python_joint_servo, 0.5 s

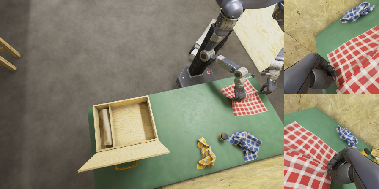R joints 20 12 -38 96 -1 -68 22, 506 -104 914, 2 8 -100, 100 1 2, 0, tips 15 47 122, 23 57 125, 4 55 125, -12 50 122, -27 52 109. L joints 48 50 -101 96 18 -61 65, 508 116 914, 2 -9 -100, -100 -1 -2, 0, tips 15 -43 124, 22 -52 126, 4 -50 125, -13 -51 122, -28 -53 109. Torso joints 695. Base. Camera 774 -943 2060, -38 9 -92, 23 97 0
right.servo_j([0.344, 0.212, -0.672, 1.676, -0.024, -1.185, 0.384])
right.gripper.move(0.000)
right.move_thumb(0.015, 0.047, 0.122)
right.move_index(0.023, 0.057, 0.125)
right.move_middle(0.004, 0.055, 0.125)
right.move_ring(-0.012, 0.050, 0.122)
right.move_little(-0.027, 0.052, 0.109)
left.servo_j([0.844, 0.878, -1.760, 1.680, 0.309, -1.071, 1.129])
left.gripper.move(0.000)
left.move_thumb(0.015, -0.043, 0.124)
left.move_index(0.022, -0.052, 0.126)
left.move_middle(0.004, -0.050, 0.125)
left.move_ring(-0.013, -0.051, 0.122)
left.move_little(-0.028, -0.053, 0.109)
torso.move(0.695)
base.move(0.000, 0.000, 0.000)

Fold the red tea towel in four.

right.move_thumb(0.020, 0.072, 0.108)
right.move_index(0.020, 0.038, 0.117)
right.move_middle(0.004, 0.047, 0.120)
left.servo_j([0.847, 0.852, -1.768, 1.692, 0.264, -1.092, 1.164])
left.gripper.move(0.005)
left.move_thumb(0.015, -0.036, 0.124)
left.move_index(0.022, -0.057, 0.126)
left.move_middle(0.004, -0.056, 0.125)
left.move_ring(-0.013, -0.057, 0.122)
left.move_little(-0.028, -0.059, 0.109)
